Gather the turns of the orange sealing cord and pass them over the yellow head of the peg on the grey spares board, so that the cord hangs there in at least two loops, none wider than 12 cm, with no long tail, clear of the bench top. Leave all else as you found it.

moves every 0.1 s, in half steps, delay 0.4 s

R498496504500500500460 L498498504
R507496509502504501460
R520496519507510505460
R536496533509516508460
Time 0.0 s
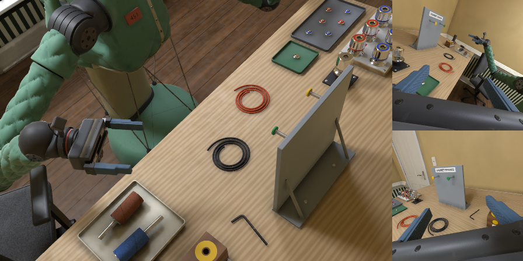C554 R445665361599507489490489401110e299742398 L542671514458512410410480539110e543770627

R545496541513520510466
R552500546517522512500
R559500551518526514500
R560502552518528514500
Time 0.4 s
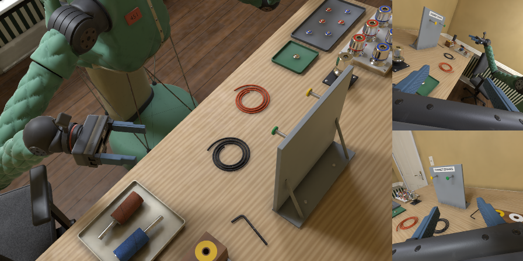C554 R447665363598510485486492401065e298739397 L542671514458512410410480539110e543770627

R555502550516526513500
R549502547517524512500
R546504546517524512500
R546506546517522512500e545320487
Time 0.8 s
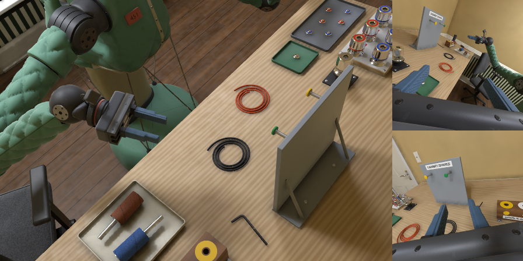C554 R459666373593521470470501405042e298720390 L542671514458512410410480539110e543770627

R551506548516524513500e568318488
R560512554518526514500e598332485
R562512559520528515500e618348488 L501498503
R562518559522528514500e630360497
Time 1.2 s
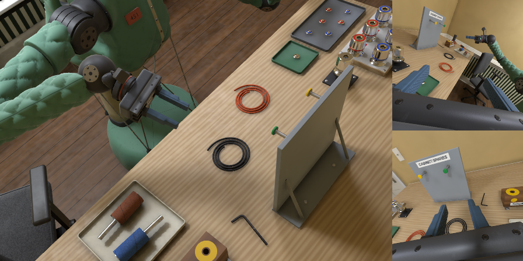C554 R469667382584533458453508412042e302686384 L542671514458512410410480539110e543770627

R560518558520530515500e635364506
R557518559520530515500e639370516
R556524561520528515500e640386523
R555526559520528515500e640404528
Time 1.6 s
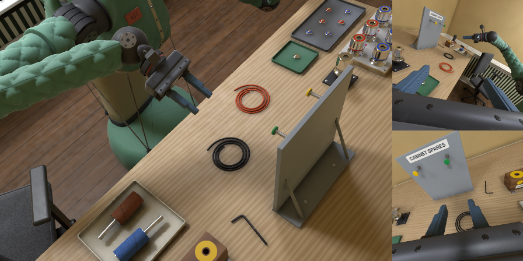C554 R482670393571547448436514424042e320653382 L542672514458512410410480539110e543770627

R554532556520528515500
R554534556520530515500
R551540554520528515500
R549544554520528515500e633480520
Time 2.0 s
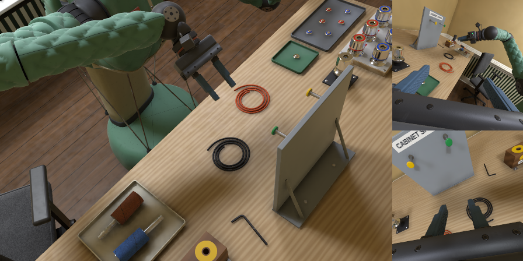C554 R494676404554562443420516442042e346627385 L542671514458512410410480539110e543770627

R546550550520528513500e630518501
R543556547520528513500e624528501
R539562545522528516500e620524510
R534564543520528515500e609520514 L497496501
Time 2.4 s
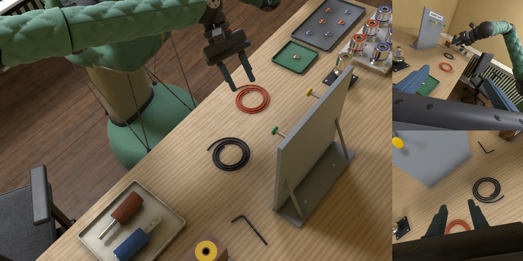C554 R506684416534575443408513462042e373612393 L542671514458512410410480539110e543770627

R527564538519528512500e598544501
R522564529517524512500e583576479
R515560520512516507500e565590469
R513556514e553582473
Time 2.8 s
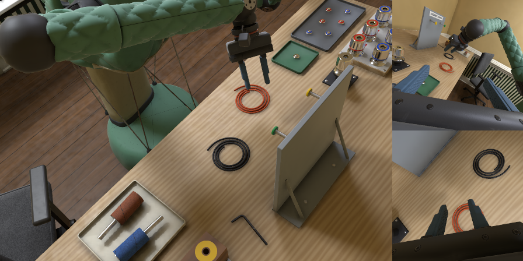C554 R515697426514586450402506484042e398614395 L542672514458512410410480539110e543770627

R509542510e537562481
R505532509e527546488
R500518504e518530493
hold
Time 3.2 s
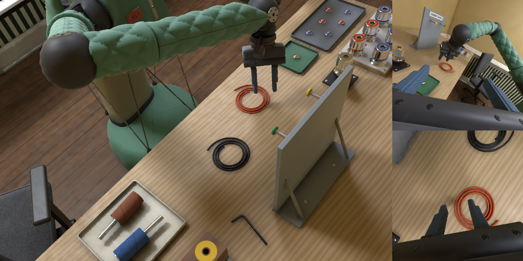C554 R520709431501591457400500499042e414626392 L542671514458512410410480539110e543770628

hold
hold
R498498499
hold
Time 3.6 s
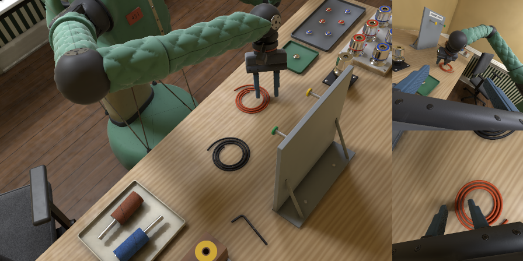C554 R521716433500591458400500499042e418635389 L542671514458512410410480539110e543770628

R498496499
R496494498
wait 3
R496502498
R496506498
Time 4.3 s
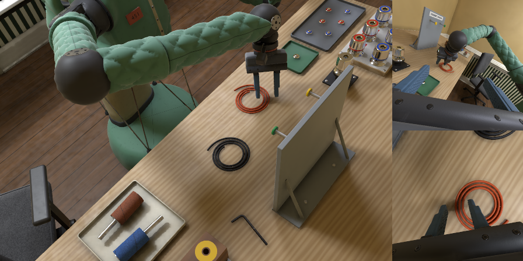C554 R521716433501591458400500499042e418635389 L542671514458512410410480539110e543770628

R495508496502500501500
R495508496
R496508498
R497508501
R497508501
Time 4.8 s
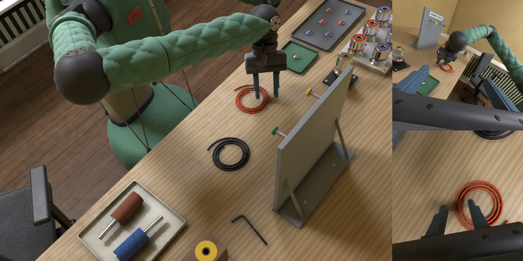C554 R521717433501591458400500499042e418635389 L542671514458512410410480539110e543770628

R496508498
R496510498
R496498498
hold
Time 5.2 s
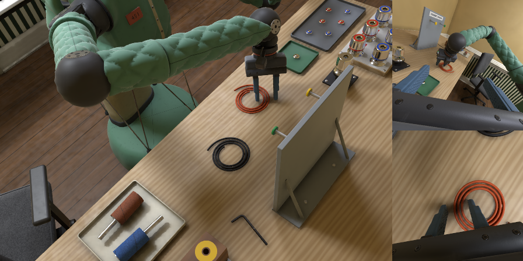C554 R521719432500591458400500499042e418636389 L542671514458512410410480539110e543770628

R498498499
hold
hold
hold
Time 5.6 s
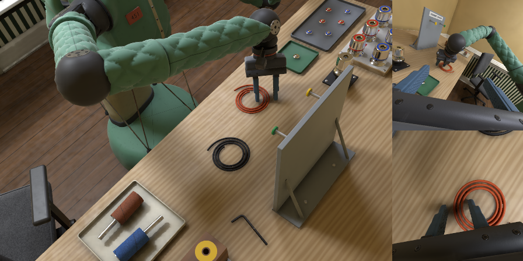C554 R521720432500591458400500499042e418636389 L542671514458512410410480539110e543770628

R498498499500500500478
hold
hold
hold
R496498500
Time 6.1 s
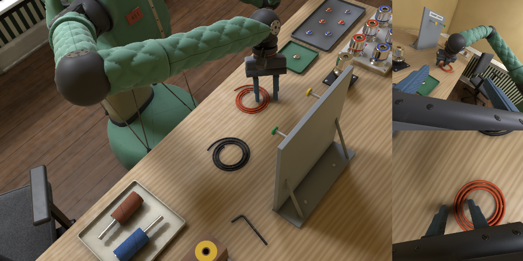C554 R521720432500591458400500499041e418636389 L542671514458512410410480539110e543770628

hold
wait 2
R496498498500500500496
hold
R498498499500500500496
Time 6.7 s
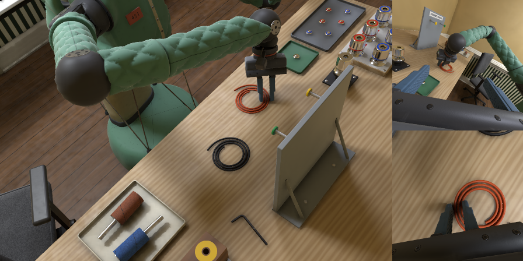C554 R521720432500591458400500499020e418636389 L542671514458512410410480539110e543770628

hold
R497498501500500500496
hold
hold
hold
